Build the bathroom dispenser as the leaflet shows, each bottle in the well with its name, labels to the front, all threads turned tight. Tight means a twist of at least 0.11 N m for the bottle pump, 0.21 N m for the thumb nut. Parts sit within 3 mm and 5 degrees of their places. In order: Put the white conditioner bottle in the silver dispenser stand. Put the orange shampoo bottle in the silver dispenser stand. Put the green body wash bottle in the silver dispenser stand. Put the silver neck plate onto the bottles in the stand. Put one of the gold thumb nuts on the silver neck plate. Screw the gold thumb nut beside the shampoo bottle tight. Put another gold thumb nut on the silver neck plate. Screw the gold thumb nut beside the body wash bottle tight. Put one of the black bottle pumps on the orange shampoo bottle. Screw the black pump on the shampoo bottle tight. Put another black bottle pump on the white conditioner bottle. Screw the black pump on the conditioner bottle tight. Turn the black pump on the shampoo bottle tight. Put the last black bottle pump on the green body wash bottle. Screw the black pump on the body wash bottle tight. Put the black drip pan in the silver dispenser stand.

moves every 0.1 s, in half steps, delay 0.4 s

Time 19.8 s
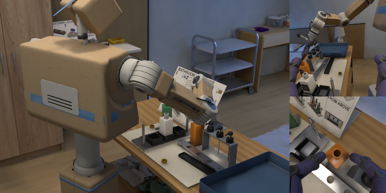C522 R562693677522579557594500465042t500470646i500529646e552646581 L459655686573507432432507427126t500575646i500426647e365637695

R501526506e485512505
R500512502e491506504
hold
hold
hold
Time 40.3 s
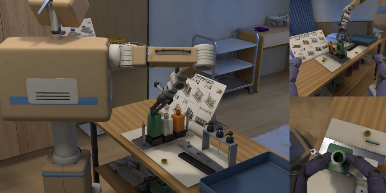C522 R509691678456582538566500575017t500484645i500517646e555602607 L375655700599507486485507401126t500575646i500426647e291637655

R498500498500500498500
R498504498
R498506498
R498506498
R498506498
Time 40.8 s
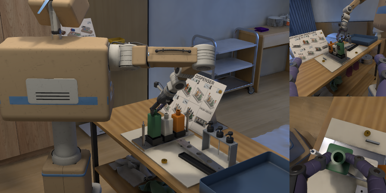C522 R509691678457582538566500575017t500484645i500517646e555602608 L375655700599507486485507401126t500575646i500426647e291637655

R499506496
R499508496
R500508498
R498506498
R499506496
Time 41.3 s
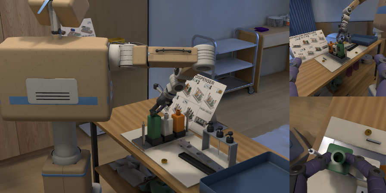C522 R509694678457582538566500575017t500483645i500517646e555603609 L375655700599507486485507401126t500575646i500426647e291637655

R499506496
R500506498
R498506498
R498506498
R500508498
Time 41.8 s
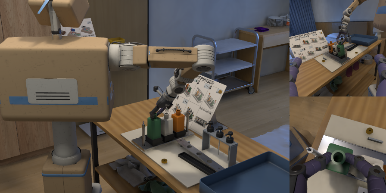C522 R509697678457582538566500575017t500484645i500517646e555604611 L375655700599507486485507401126t500575646i500426647e291637655

R500508498
R499506496
R498502498
R498500498
hold
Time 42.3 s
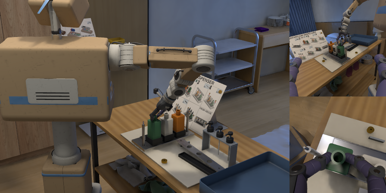C522 R509700678457582538566500575017t500484645i500517646e555605612 L375655700599507486485507401126t500575646i500426647e291637655

hold
R499498496t500515494i500479491
Rt500506498i500491497
R499496496t500499500i500501500
Rt500497500i500503500
Rt500495500i500504500
Rt500490500i500509500
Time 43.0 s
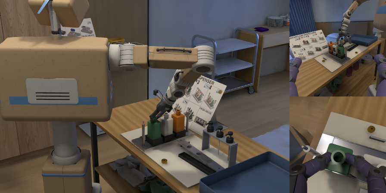C522 R509701678457582538566500575018t500483645i500518646e555605613 L375655700599507486485507401126t500575646i500426647e291637655

hold
Ri500505500
hold
hold
R506476492500502498500t500496500i500504500
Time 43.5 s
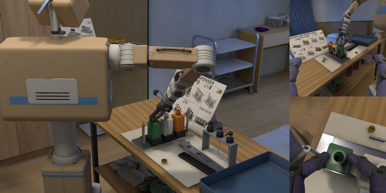C522 R509701678457582538566500575036t500474646i500526646e555605613 L375655700599507486485507401126t500575646i500426647e291637655

R515454482497506497500t500494500i500506500
R529444465495508495500
R545450447492510494500
R560474431492510492500e485470432
R570498421490508492500
R572518418490506492500
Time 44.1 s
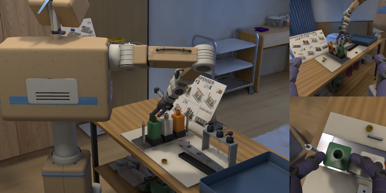C522 R511695676460583538568500573048t500467646i500531646e555601606 L375655700599507486485507401126t500575646i500426647e291637655

R573532416490508490500
R572540420489510488500
R574542428487512489500
R582544445485514489500
R586550464485516489500
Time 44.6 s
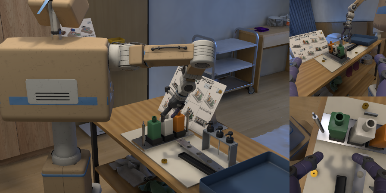C522 R529694657469589534573500568051t500466646i500533646e550593591 L374655700599507486485507401126t500575646i500426647e291638655

R579560485485514489500
R560568501487510489500
R534566507490504490500
R512556506492502494500
R500530502
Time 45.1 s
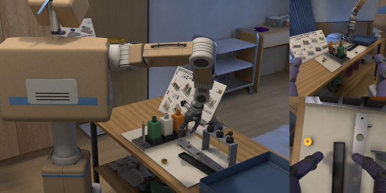C522 R550706643481595526581501558051t500466646i500533646e552595595 L375655700599507486486507401126t500575646i500426647e291637655

hold
R498498498
R498498498
hold
hold
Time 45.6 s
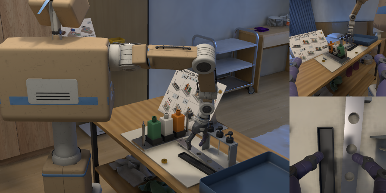C522 R557720644486597520583501556051t500466646i500533646e554602605 L375655700599507486485507401126t500575646i500426647e291638655

hold
R496514501
R494532501
R495542503
R495542505
R497534503
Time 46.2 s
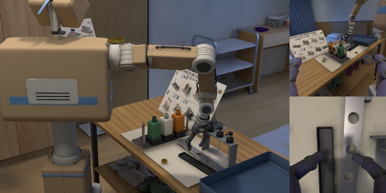C522 R557721644486597520583500556051t500466646i500533646e555603606 L375655700599507486485507401126t500575646i500426647e291638655

R496526501
R492514494
R488504492
R483498489
R483496487
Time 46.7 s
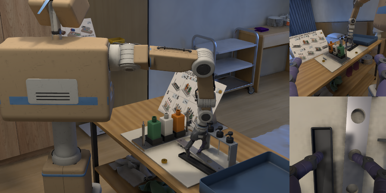C522 R556731645486597520583501556051t500466646i500533646e555610615 L375655700599507486485507401126t500575646i500426647e291638655

R483496487t500499501
R485494489
R494484493502500502500
R506474501504500501500
R519472512505500503500
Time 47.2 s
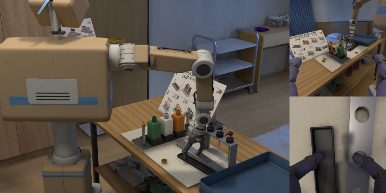C522 R553733643486597520583500556052t500466646i500534646e555610614 L375655700599507486485507401126t500575646i500426647e291638655

R529480518505500505500
R533488521505500503500
R529496518
R517498511502500500500
hold
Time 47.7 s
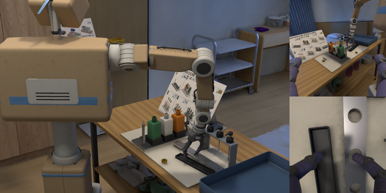C522 R554728644485596522583500556052t500465646i500534646e555607611 L375655700599507486485507401126t500575646i500426647e291638655

R500496498
hold
Rt500506499i500495500
R500500500500492500500
R500506502500486500500
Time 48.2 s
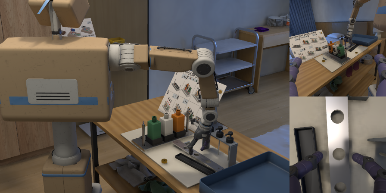C522 R560728647484596524583500556052t500465646i500534646e555608613 L375655700599507486485507401126t500575646i500426647e291638655

R500512502500488500500t500505500i500495500
R500514500500492500500i500495500
R500508498t500503500i500494499
Ri500498500
Rt500507499i500491498
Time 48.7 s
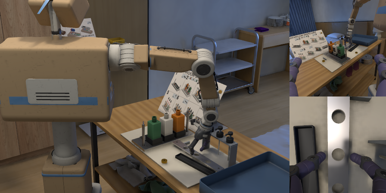C522 R560730648482596523579500561041t500472646i500529646e555610615 L375655700599507486485507401126t500575646i500426647e291638655

Rt500500501i500500501
Rt500504501i500497501
R498498498t500504501i500502501
hold
Rt500506499
